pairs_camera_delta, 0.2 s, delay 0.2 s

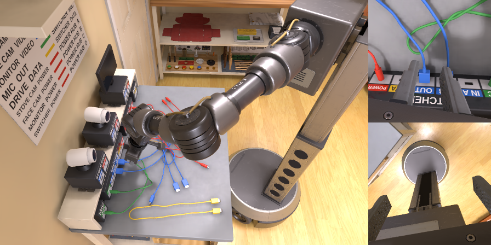R 350 -552 967, 1 63 78, 60 -63 50, 110. L -198 142 974, -26 55 79, -26 75 -61, 29. Base. Camera 924, -1 -63 -78

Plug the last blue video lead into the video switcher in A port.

R: position x=-1 y=+0 z=+0 | L: position x=+53 y=+8 z=-18 rotation rx=-8.8 ry=+27.7 rz=+3.3
